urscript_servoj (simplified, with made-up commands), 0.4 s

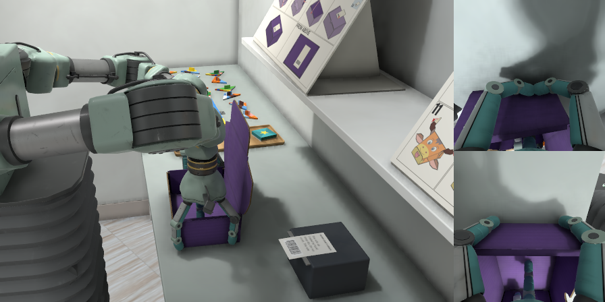R joints 105 18 -120 104 -102 75 87, 462 -68 778, 0 -3 -100, -88 47 -1, 111, tips 0 -62 146, 54 31 147, -58 32 146. L joints 73 42 -78 112 -131 90 73, 488 129 769, 15 -29 -95, 85 52 -2, 12, tips 0 15 130, 4 3 131, -19 -11 133. Torso joints 235. Base. Camera 388 -908 1386, 13 89 -44, 99 -14 1
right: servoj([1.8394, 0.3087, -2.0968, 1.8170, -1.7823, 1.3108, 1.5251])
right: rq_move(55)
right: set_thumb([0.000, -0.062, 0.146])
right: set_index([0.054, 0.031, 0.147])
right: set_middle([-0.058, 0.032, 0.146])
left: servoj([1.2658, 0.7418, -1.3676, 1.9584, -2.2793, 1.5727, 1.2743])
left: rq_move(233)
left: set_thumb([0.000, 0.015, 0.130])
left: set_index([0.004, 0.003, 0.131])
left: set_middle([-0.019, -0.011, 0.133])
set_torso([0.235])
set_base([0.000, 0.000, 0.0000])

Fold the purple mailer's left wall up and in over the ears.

right: servoj([1.8369, 0.2878, -2.1091, 1.8084, -1.7859, 1.3215, 1.5202])
right: rq_move(58)
right: set_thumb([0.000, -0.061, 0.146])
right: set_index([0.053, 0.030, 0.147])
right: set_middle([-0.057, 0.033, 0.147])
left: servoj([1.2986, 0.7118, -1.4030, 1.9551, -2.3131, 1.6236, 1.2912])
left: rq_move(255)
left: set_thumb([0.000, 0.013, 0.129])
left: set_index([-0.006, 0.002, 0.125])
left: set_middle([-0.011, -0.006, 0.127])
set_base([0.000, 0.000, 0.0001])
